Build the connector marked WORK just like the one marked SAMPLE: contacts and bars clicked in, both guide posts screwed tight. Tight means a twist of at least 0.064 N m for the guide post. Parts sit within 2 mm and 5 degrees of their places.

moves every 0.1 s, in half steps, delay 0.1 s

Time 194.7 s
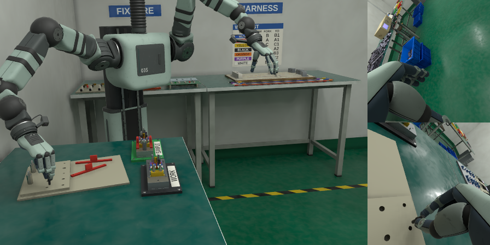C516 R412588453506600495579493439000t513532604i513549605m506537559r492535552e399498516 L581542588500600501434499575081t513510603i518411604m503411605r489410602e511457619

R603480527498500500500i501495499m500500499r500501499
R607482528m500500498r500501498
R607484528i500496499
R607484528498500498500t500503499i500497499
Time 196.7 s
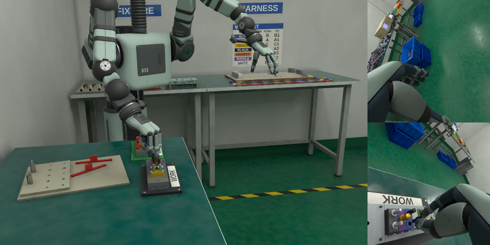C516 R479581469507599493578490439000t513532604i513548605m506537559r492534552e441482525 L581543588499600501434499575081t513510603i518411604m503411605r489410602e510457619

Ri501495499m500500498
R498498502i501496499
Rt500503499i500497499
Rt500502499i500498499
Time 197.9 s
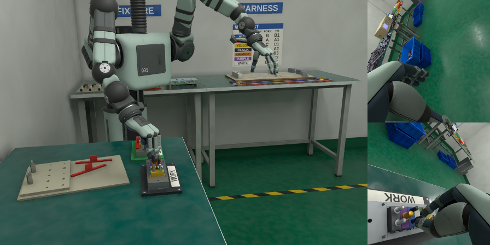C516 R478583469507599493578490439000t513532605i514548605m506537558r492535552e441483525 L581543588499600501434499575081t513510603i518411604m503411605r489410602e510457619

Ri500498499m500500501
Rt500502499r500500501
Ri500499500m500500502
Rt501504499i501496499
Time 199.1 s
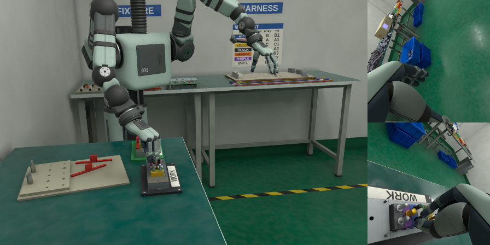C516 R478585468507599493578490439000t513531605i513549605m506537558r492535552e442484524 L581543588499600501434499575081t513510603i518411604m503411605r489410602e510457619

Rt500499500i500501500
Rt500498500i500503500
Rt500498500
Rt500497500i500502500m500500501r500500502
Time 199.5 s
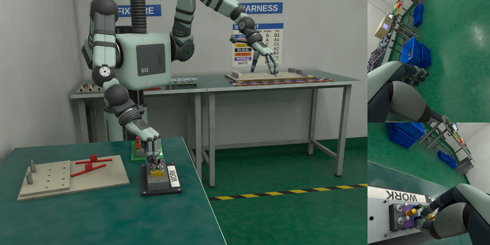C516 R478585468507599493578490439002t513529605i513551605m506537559r492535552e441484524 L581543588499600501434499575081t513510603i518411604m503411605r489410602e510457619

Rm500500502r500499502
Rr500499502
Rr500500502
Rm500500501
Rr500500501
Rm500500501
hold
R500484502
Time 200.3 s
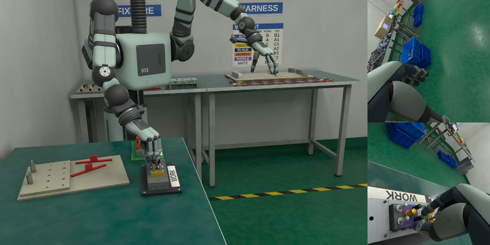C516 R478585468507599493578490439005t513527605i513552605m506537562r492534555e441484524 L581543588499600501434499575081t513510603i518411604m503411605r489410602e510457619

R500470502
R498466504
R498474504
R500484502
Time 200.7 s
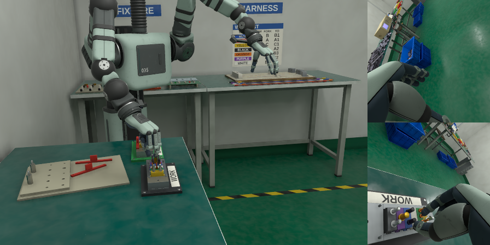C516 R478580469507599493578490439005t513527605i513552605m506537562r492534555e441481526 L581543588499600501434499575081t513510603i518411604m503411605r489410602e510457619

hold
hold
hold
hold
Rt512505500i499509501m499499505r500500501
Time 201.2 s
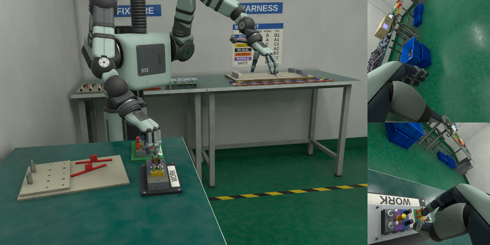C516 R478579468507599493578490439005t513527605i513552605m506537562r492534555e441480526 L581543588499600501434499575081t513510603i518411604m503411605r489410602e510457619

Rt532518492i500534498m498507526r500499513
Rt541533480i504554488m497543543r497521540
Rt530544467i506555478m496581526r494564540
Rt505546462i508534481m500581500r494583516
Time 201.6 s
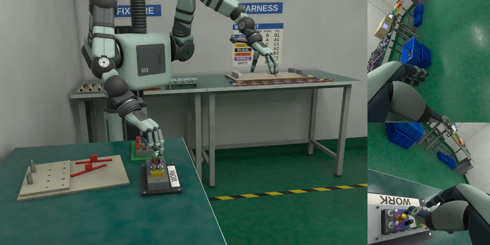C516 R478579468507599493578490439009t543541599i513583605m504544589r492533572e441480526 L581543588499600501434499575081t513510603i518411604m503411605r489410602e510457619

Rt492532474i506515488r497566491
Rt493515487i504506495
Rt497502499i499494506m501502499r500509493
Rt498487508i493469520m499471514r500485509
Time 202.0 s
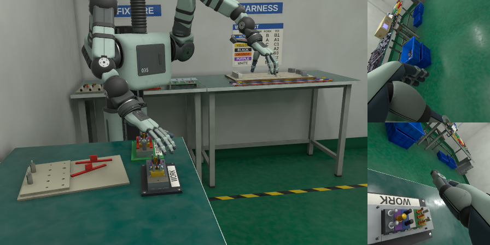C516 R478579468507599493578490439022t550586563i521617585m503624590r486615588e441480526 L581543588499600501434499575081t513510603i518411604m503411605r489410602e510457619

Rt490475512i492441522m500428506r503441511
Rt480465507i495434512m501420476r505420483
Rt472463497i499455502m502444461r505437461
Rt480474495i501478498r503472459
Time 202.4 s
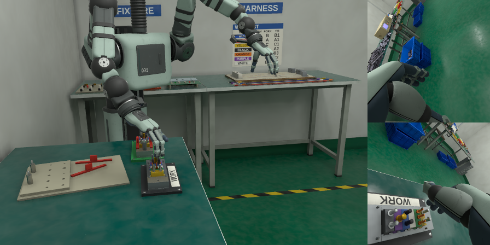C516 R478579468507599493578490439000t540565574i513566608m504557597r489561598e441480526 L581543588499600501434499575081t513510603i518411604m503411605r489410602e510457619

Rt488485496r501495479
Rt495494498m500499494
R498498504t498498498i500497499r500500497
R497500514t499499499i500497499
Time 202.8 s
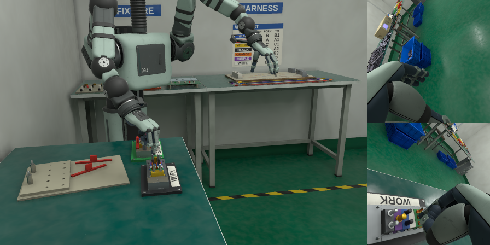C516 R478579468507599493578490439000t519538569i514543605m505537564r492534557e441480526 L581543588499600501434499575081t513510603i518411604m503411605r489410602e510457619

R495500524t499499499
R494502530
R494504534502500500500
R495506528
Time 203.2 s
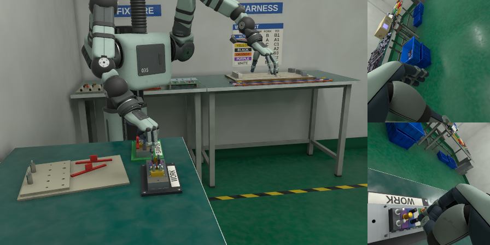C516 R477580472507599493578490439000t518537567i515540604m505537563r492534556e441478527 L581543588499600501434499575081t513510603i518411604m503411605r489410602e510457619

R497506518
hold
R500500504
hold
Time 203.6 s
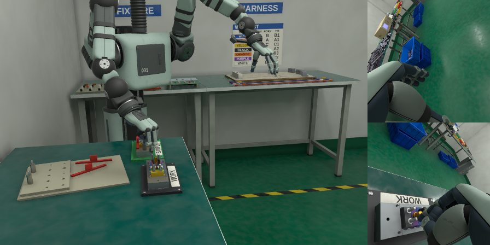C516 R477581476507600494578490439000t518537567i515539604m505537563r492534556e441478528 L581543588499600501434499575081t513510603i518411604m503411605r489410602e510457619

hold
R498502502
R498508502
R498510502
R500508502
